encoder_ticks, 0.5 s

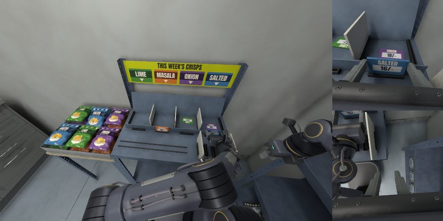R joints -2 -16 -24 114 -23 65 -17, 293 -399 1077, 17 0 -99, 0 -100 0, 30. L joints -77 84 -28 71 -69 41 123, 502 -268 922, 90 0 -43, 0 -100 0, 89. Torso joints 526. Base. Camera 53 6 1543, 71 8 -70, 10 -99 0
2028,1860,1779,3348,1786,2790,1855,30,1171,3007,1725,2858,1268,2514,3447,89,526,0,0,2048

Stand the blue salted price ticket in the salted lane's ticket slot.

2028,1861,1779,3347,1786,2791,1855,30,1166,3017,1720,2858,1264,2514,3460,72,525,0,0,2048
